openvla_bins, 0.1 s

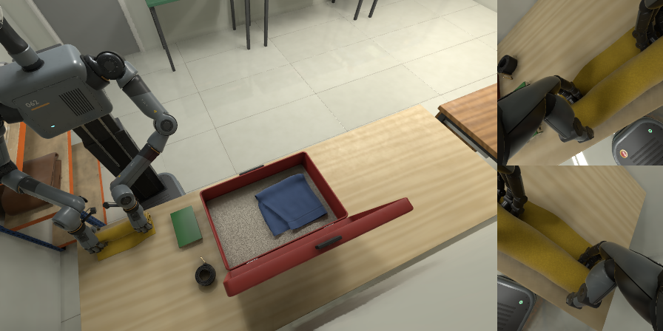R -697 337 1165, -12 19 97, 39 91 -13, 62, tips 16 7 123, 27 86 125, 6 86 125, -16 86 121. L -520 267 1201, -12 20 97, -38 -91 14, 62, tips 16 -8 124, 27 -86 125, 6 -86 125, -16 -86 121. Base. Camera 1172, -4 -53 -85

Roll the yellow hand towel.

127 126 129 128 128 128 166 128 128 128 128 128 128 128 128 128 128 128 128 127 126 130 128 128 128 165 128 128 128 128 128 127 128 127 128 128 128 128 128 128 128
